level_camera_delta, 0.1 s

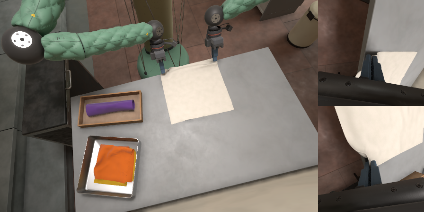R -61 803 502, 12 85 -51, 19 -53 -83, 3. L 215 804 561, 12 86 -50, 19 -51 -84, 3. Base. Camera 830, -9 93 35, 99 10 0

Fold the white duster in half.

R499502504500500500497 L499502503500500500497 B500500500
